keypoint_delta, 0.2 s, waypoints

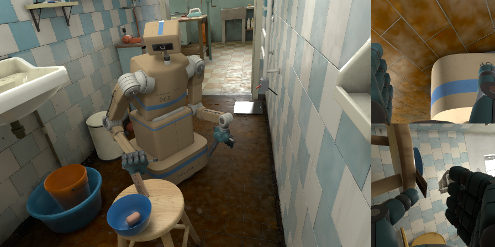R -310 693 869, 21 -45 -87, -11 -89 44, 49, tips 0 -39 180, 43 36 184, 14 36 184, -14 36 184, -43 36 184. L 147 965 1382, -17 96 20, -76 0 -65, 156, tips 0 97 180, 43 -93 183, 14 -93 183, -14 -93 183, -43 -93 183. Camera 1142, -5 47 88, 100 10 0

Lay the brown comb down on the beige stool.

R492462523502502499500495504t500500500i500501500m500501500r500501500l500501500 L500500500
